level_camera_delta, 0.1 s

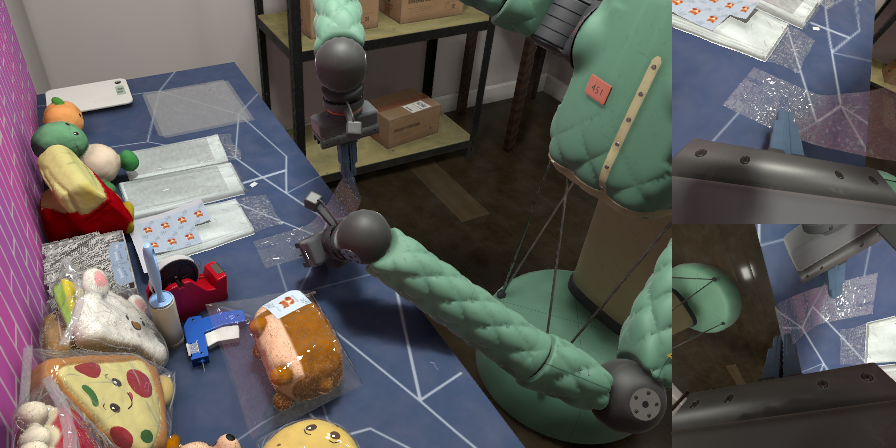R 23 594 918, 7 100 3, -91 8 -40, 2. L -58 722 847, -49 62 61, 78 0 63, 0. Camera 1488, 0 62 79, 100 0 0

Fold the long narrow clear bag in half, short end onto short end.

R483497492508500482498 L500502500500500500500
